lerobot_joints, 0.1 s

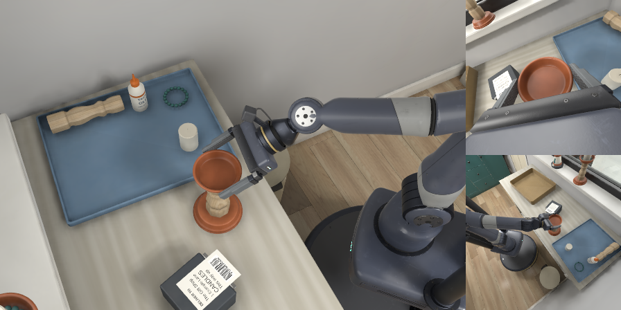R joints -11 5 97 49 33 120, 527 186 185, 65 55 -52, 64 -77 -1, 103. Torso joints 281. Base. Camera 336 654 1080, 17 -49 -85, -94 -35 2
{"j1.pos": -11.1, "j2.pos": 5.5, "j3.pos": 96.6, "j4.pos": 49.5, "j5.pos": 32.9, "j6.pos": 120.1, "grip.pos": 94, "t1.pos": 280.8, "forward.pos": 0.0, "left.pos": 0.0, "turn_left.pos": 0.0}

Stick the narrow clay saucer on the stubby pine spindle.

{"j1.pos": -11.9, "j2.pos": 5.7, "j3.pos": 98.2, "j4.pos": 51.4, "j5.pos": 31.2, "j6.pos": 118.1, "grip.pos": 85, "t1.pos": 280.8, "forward.pos": 0.0, "left.pos": 0.1, "turn_left.pos": 0.0}
